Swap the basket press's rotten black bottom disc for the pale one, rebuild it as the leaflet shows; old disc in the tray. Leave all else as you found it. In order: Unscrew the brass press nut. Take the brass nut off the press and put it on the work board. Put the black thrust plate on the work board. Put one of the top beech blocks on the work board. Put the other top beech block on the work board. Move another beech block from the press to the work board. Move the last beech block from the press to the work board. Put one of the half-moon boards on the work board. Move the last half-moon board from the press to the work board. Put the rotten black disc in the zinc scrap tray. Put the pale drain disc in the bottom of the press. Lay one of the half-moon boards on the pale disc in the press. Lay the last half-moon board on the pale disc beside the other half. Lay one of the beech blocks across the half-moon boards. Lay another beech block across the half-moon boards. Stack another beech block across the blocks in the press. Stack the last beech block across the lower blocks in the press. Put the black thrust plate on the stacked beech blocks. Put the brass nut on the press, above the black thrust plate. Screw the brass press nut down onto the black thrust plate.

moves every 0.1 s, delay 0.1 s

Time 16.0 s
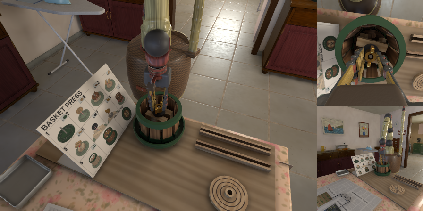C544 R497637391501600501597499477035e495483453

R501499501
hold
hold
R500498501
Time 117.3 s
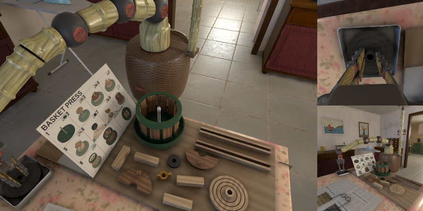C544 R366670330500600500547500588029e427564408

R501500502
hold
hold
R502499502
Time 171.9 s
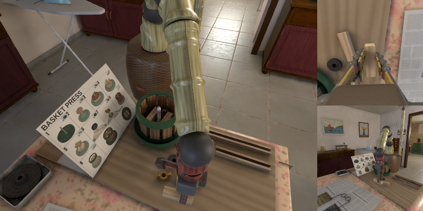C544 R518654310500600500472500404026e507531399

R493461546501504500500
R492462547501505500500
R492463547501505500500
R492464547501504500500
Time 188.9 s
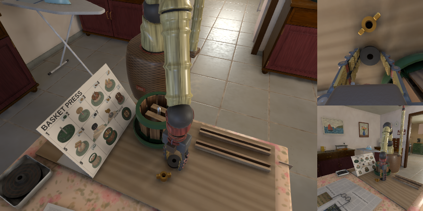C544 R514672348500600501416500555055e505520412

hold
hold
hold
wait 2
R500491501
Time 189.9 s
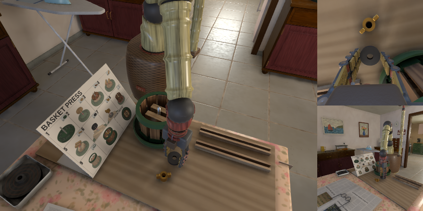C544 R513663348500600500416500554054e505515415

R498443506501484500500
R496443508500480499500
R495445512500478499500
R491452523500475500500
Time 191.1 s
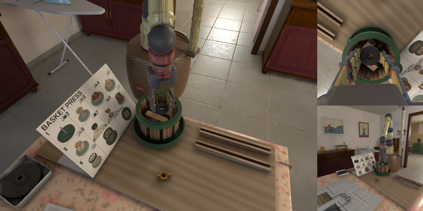C544 R500630386501600500406501467054e496483456

R493498518500492501500
R497498509
R499498504500499500500
hold
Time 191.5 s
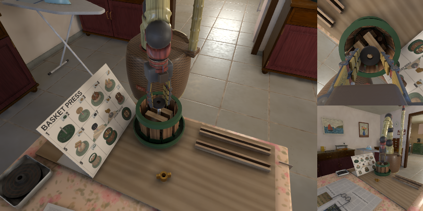C544 R498630391500600500408500460054e496482460

hold
R499504502
R499509502
R500514502
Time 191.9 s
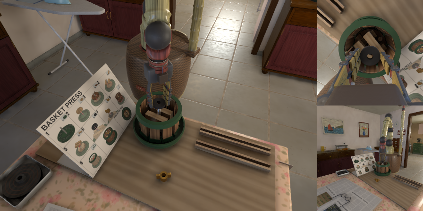C544 R498631391501600501408501460054e495482459

R500514501
R500517502
R500518501
R499516502
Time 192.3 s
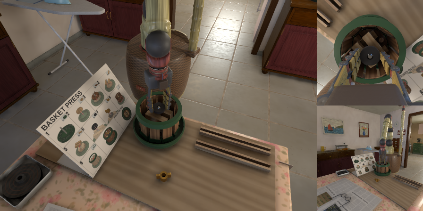C544 R498639391501600501408501460054e496485454

R499510501500500500512
R499504502
R500500501
hold
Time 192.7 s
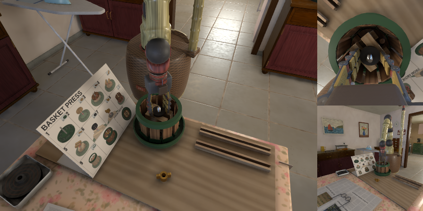C544 R498643391500600501408501460057e496488450

hold
hold
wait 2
R500492502
R500484502
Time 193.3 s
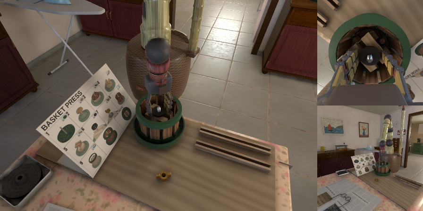C544 R498643391500600501408501460067e496488451

R500471500
R500464498500498500478
R500465486500493500500
R502475474500487500500
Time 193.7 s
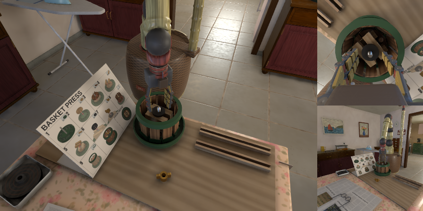C544 R498634390500600500409501459067e496484457

R503488458500481500500
R504498449500477500500
R504503445500474499500
R505504446499473499500
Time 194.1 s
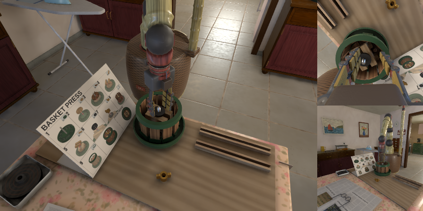C544 R499628375500600501421501439051e496485449

R504508449499473499500
R504515451498472500500
R504526456498472500500
R504536462498472499500
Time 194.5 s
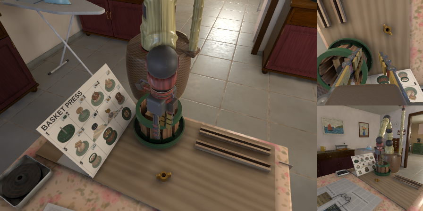C544 R501632353500600502450502414045e497495432

R503542467499473499500
R502545471499473499500
R502541476498476500500
R502535481498480500500
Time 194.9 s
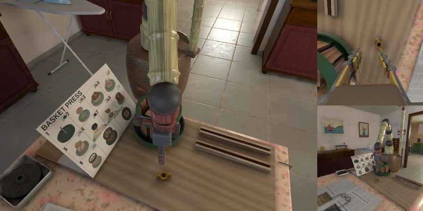C544 R502648338501600502486502401045e498509416

R502524486498486500500
R501515492499491499500
R500505497
R500500500499499500500
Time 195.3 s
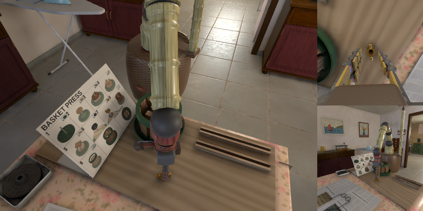C544 R503660331500600502508502400045e499519408

hold
hold
R499498501499500500500
hold
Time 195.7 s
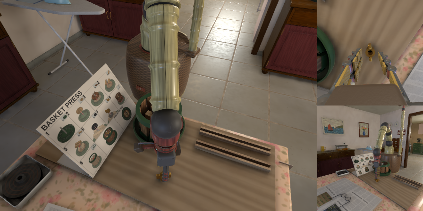C544 R503660331500600501509501400045e499520408

R499498502
R500498502
R500502502
R500508501500499500500
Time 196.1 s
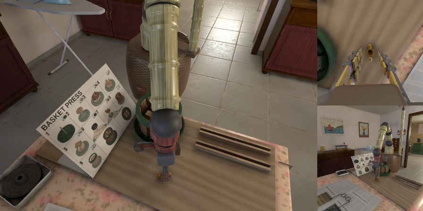C544 R503660331500600500509500400045e499520409

R500515502
R500518501
R500517502
R500512501
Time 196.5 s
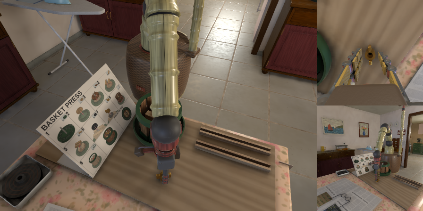C544 R503667331500600501510501400045e499523406

R499507502
R499502501
hold
R500498501
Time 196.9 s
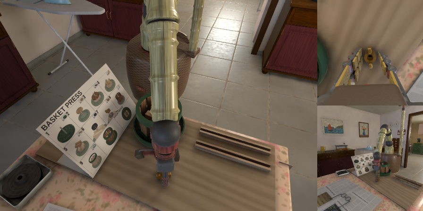C544 R502670331500600501510501400045e499526405

R500498501500500500476
hold
hold
hold
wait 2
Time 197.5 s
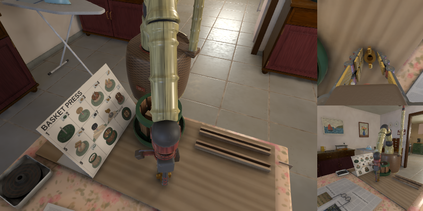C544 R503671331500600501510501400035e499526405

hold
hold
hold
hold
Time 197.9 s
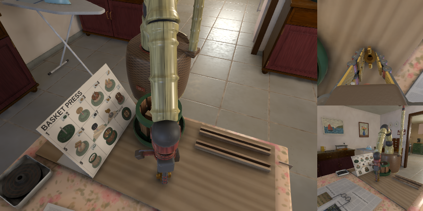C544 R503670331500600501510501400029e499526405

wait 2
R500489502
R500479502500499500500
R500462504499497500500
R499451509500494500500
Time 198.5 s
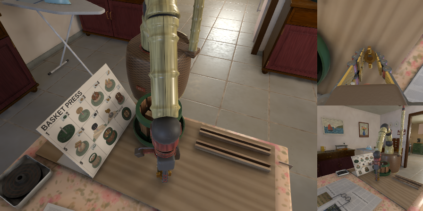C544 R503666331500600501511501401029e499524406

R498445518500487499500
R497446527501480499500
R497449533501475500500
R497451535500474500500
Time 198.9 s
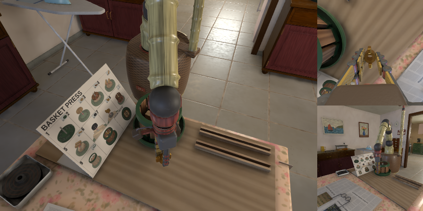C544 R502643341501600500535500406029e498505421

R497456540501472500500
R496463545501471500500
R495475551501471500500
R495486557501472499500
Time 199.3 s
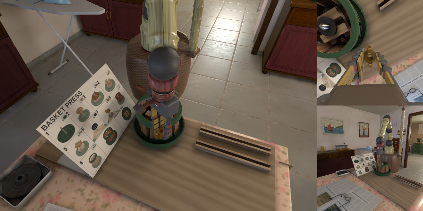C544 R501628358500600500568500427029e497491438

R495495560501473499500
R495498558500474500500
R495500554501476500500
R496500547501479500500
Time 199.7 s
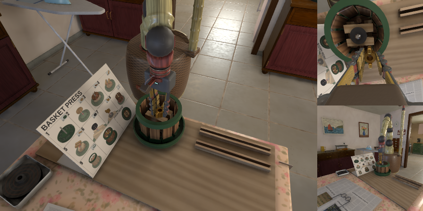C544 R499628381500600500590499456029e496484454

R497499534501485500500
R498499522501491500500
R499498510501496500500
hold
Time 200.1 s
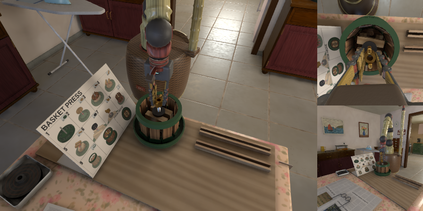C544 R498628391500600501596500471029e496482460

hold
R499505501
R499511502499500500500
R499514502
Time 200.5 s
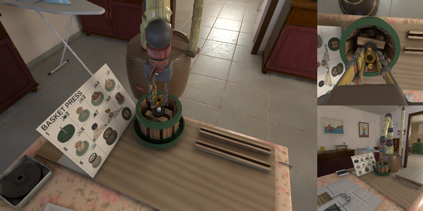C544 R498630391500600501596500471029e496482460

R499511501
R499508501
R500505501
R500502501
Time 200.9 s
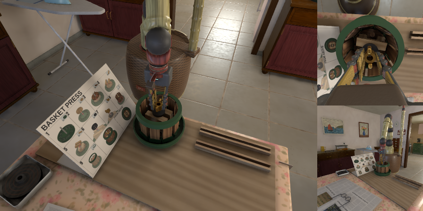C544 R498635391500600501596500471029e496484456

R499500501
hold
hold
R499500501500510500500
